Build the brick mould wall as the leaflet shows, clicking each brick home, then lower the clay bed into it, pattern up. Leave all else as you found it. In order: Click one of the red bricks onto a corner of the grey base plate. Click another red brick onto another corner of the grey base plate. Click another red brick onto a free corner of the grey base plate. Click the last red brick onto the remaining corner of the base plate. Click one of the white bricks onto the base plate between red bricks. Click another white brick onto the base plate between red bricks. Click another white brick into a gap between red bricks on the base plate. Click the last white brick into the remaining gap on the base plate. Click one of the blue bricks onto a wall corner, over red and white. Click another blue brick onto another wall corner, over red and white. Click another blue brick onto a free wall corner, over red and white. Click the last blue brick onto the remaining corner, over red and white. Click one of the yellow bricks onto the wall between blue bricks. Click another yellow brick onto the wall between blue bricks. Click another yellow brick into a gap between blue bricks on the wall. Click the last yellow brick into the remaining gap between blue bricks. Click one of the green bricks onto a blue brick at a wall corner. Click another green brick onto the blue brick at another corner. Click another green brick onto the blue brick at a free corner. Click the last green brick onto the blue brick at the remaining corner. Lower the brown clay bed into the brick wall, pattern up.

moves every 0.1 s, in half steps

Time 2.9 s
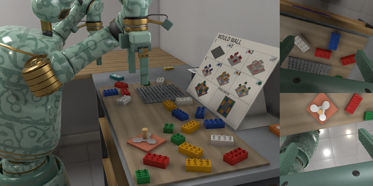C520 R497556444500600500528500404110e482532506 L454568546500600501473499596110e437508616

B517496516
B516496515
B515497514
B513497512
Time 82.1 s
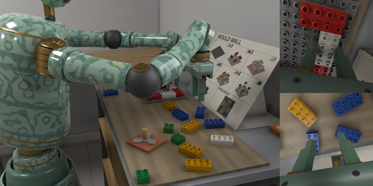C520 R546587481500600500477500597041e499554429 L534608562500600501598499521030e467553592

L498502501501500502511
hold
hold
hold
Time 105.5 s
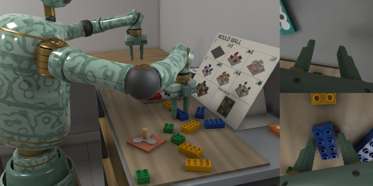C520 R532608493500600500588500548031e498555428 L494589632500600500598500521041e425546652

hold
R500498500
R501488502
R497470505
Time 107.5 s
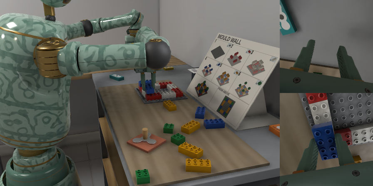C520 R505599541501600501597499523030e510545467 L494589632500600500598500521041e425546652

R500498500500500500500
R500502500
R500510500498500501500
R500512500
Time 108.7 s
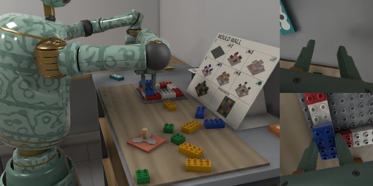C520 R505601541499600500597501523030e510547468 L494589632500600500598500521041e425546652

R500502500
R498506501
R498510501
R500516500
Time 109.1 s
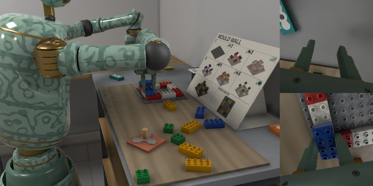C520 R505601541500600500597500523030e510547468 L494588632500600500598500521041e425546652

R500524500
R500528500
hold
R499518498
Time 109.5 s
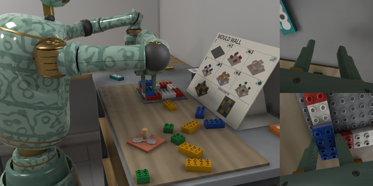C520 R505602541500600500597500523030e510547468 L493588631500600500598500521041e425546652

R499508498
R498502501
hold
hold
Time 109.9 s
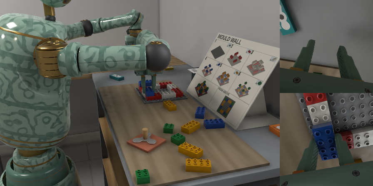C520 R505602541500600500597500523030e510547468 L494589632500600500598500521041e425546652

hold
hold
R500502500500502500511
hold
hold
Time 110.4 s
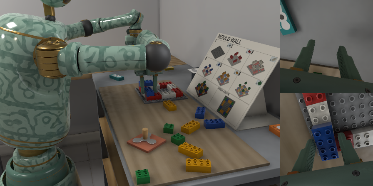C520 R505602541500600500598500522041e510547468 L494589632500600500598500521041e425546652

hold
R498488499
R498470499
R510456489
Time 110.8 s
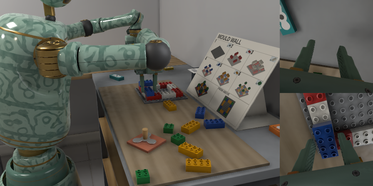C520 R505600541500600500598500522041e510545468 L494589632500600500598500521041e425546652

R529452470500502500500
R550460447500508500500
R565474433500514500500
R573486425500520500500
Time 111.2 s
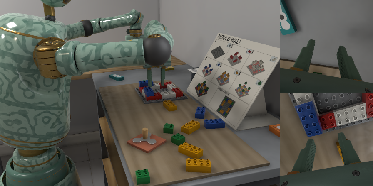C520 R515592532500600500599500517041e509541458 L494588632500600500598500521041e425546652

R576494422500524500500e488506441
R575498422498528501500e489510449
R575500422498534499500
R573502425499534498500
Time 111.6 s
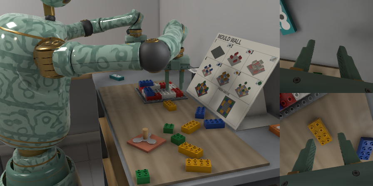C520 R531591516499600500600501496041e506542447 L494589632500600500598500521041e425546652

R575506424499532498500
R571512425500528500500
R565520433500522500500
R549526450499516498500
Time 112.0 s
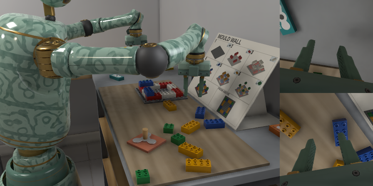C520 R547593501499600501597501475041e505544441 L494589632500600500598500521041e425546652

R531532469498510499500
R515524486
R505512495499502498500
hold
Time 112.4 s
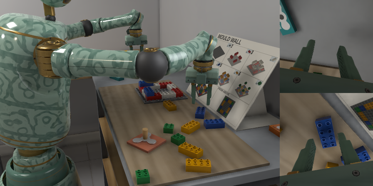C520 R552599496500600500596500471041e504547440 L494589632500600500598500521041e425546652

hold
hold
R498500501
R498502501
R498516501
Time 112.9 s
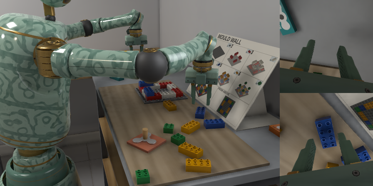C520 R552599496500600500596500470041e504547440 L494589632500600500598500521041e425546652

R500530500
R500536500
R500532500
R498524499
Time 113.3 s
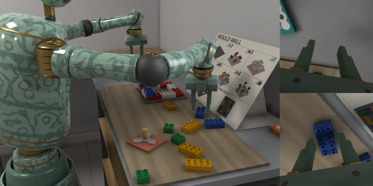C520 R552606496500600500596500471041e504551440 L494589632500600500598500521041e425546652

R498516499
hold
hold
hold
hold
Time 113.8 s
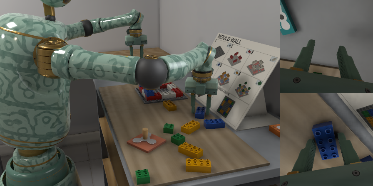C520 R552608496500600500596500471041e504552440 L494589632500600500598500521041e425546652

R500500500500500500460
hold
hold
hold
R498496501
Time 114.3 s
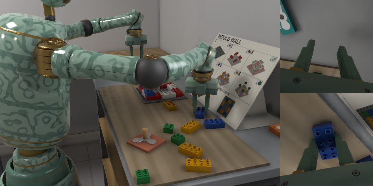C520 R552608496500600500596500470030e504552440 L494589632500600500598500521041e425546652

R497480503
R496460509500498500500
R492448531500494500500
R486444557500490500500
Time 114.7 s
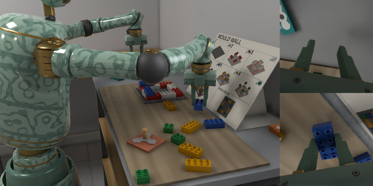C520 R550600501500600500596500473030e505548442 L494588632500600500598500521041e425546652

R478454580500488500500
R474466596500484500500
R473482602500480500500
R472490607500476500500
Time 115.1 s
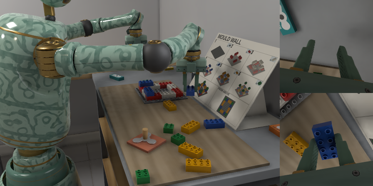C520 R545594521500600500599500486030e509544455 L494589632500600500598500521041e425546652

R472496605502474499500
R472496605502472499500
R473498602502472499500
R472500605500472500500
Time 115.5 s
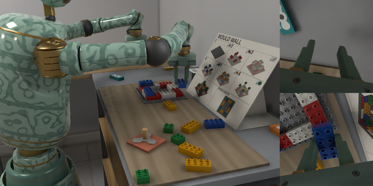C520 R539593543500600500600500506030e510544474 L494589632500600500598500521041e425546652

R472502605500476500500
R472504605501480498500
R474508596501486498500
R477512585502488499500
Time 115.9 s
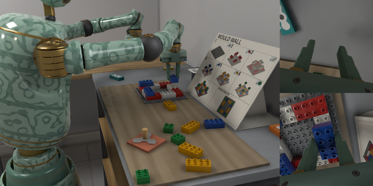C520 R532595565500600499598501520030e505545495 L494589632500600500598500521041e425546652

R483518562502492499500
R491522537501496498500
R496514518
R499504504
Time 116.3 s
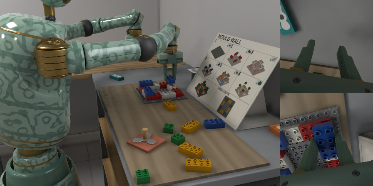C520 R530599572500600500597500523030e501548505 L494589632500600500598500521041e425546652

hold
hold
R500506500
R500512500
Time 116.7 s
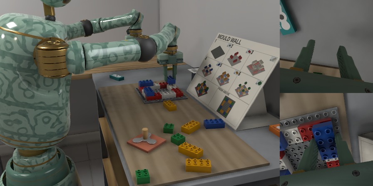C520 R531600572500600500597500523030e501548505 L494589632500600500598500521041e425546652

R500512500
hold
R498500499
hold
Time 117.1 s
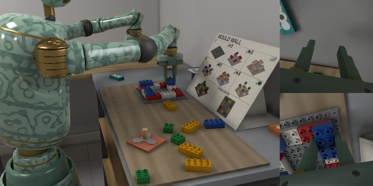C520 R531601572500600500597500523030e501549505 L494589632500600500598500521041e425546652

R499500496
hold
R502500499
R501500502
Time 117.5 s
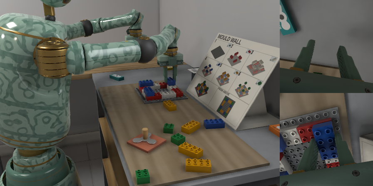C520 R531601572500600500597500523030e501549505 L494589632500600500598500521041e425546652

R501502502
R498504501
R498508501
R498512501
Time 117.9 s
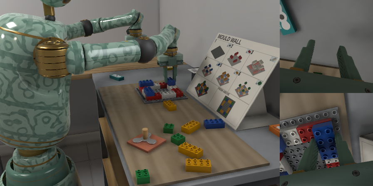C520 R531601572501600500597499523030e501549505 L494588632500600500598500521041e425546652

R498520501
R498528501
R498528501
R498522501
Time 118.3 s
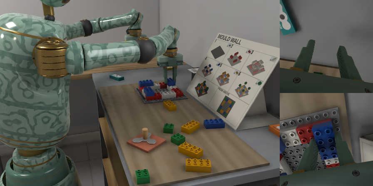C520 R531602572501600500597499523030e501550505 L493588632500600500598500521041e425546652

R498514501
R498506501
R498504501
R498502501
hold
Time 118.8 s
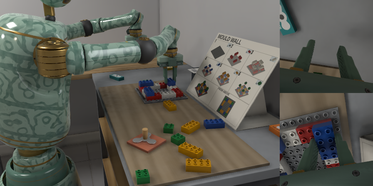C520 R531602572501600500597499523030e501550505 L494589632500600500598500521041e425546652

hold
R498502501500500500511
hold
hold
hold
